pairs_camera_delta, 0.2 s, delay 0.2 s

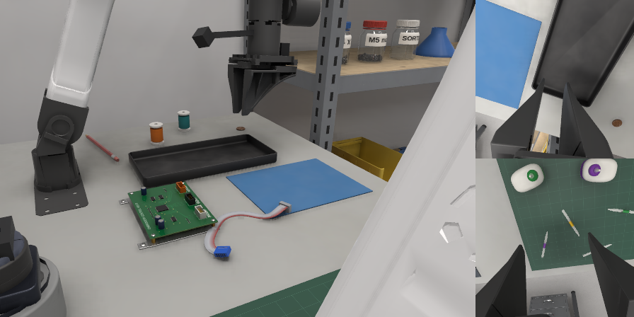R 278 86 227, -6 92 38, -50 -36 79, 75. L 5 -89 666, -3 96 27, -56 -24 79, 24. Camera 282, 1 -92 -39

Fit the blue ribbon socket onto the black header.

L: position x=-14 y=+48 z=-86 rotation rx=-9.7 ry=-10.4 rz=+1.4
